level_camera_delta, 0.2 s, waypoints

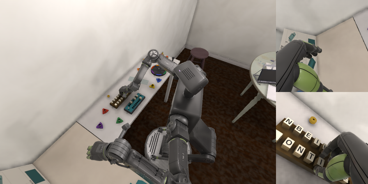R -133 1048 820, -3 100 2, -82 -4 57, 6, tips 15 32 125, 15 63 126, 6 43 74, -10 40 66, -22 39 60. L -156 707 215, 0 100 0, 94 0 -33, 96, tips 15 12 123, 21 -106 124, 4 -106 125, -13 -107 122, -28 -104 102. Base. Camera 1087, 0 77 64, 100 0 0

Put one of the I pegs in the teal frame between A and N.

R500496500500500499494t500504498i500497500m500500500r500500500l500500500 L500500500500500500500 B500500500
